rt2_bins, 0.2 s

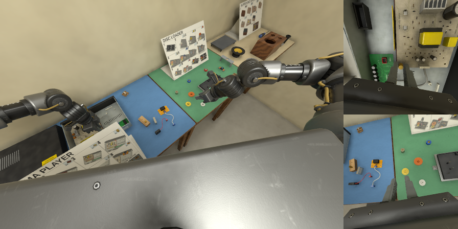R 489 -233 175, 47 33 -82, 58 -82 0, 22. L 447 386 39, 0 0 -100, 97 24 0, 16. Base. Camera 114 -11 701, 47 -8 -88, -17 -99 0

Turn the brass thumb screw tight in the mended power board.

0 128 128 128 128 128 128 203 128 128 128 128 128 128 255 128 128 128
